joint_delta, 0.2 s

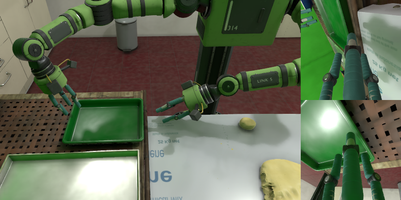R joints 33 88 -39 56 107 -92 -34, 322 -624 73, 1 29 -96, 0 -96 -29, 43. L joints 77 -5 -108 89 47 -15 -43, 354 -305 59, 2 -87 -50, -24 48 -84, 39. Torso joints 627. Camera 903 -370 611, -75 3 -67, 4 100 0

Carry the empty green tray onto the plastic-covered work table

R616406526323364401408500 L462457488422412570428500
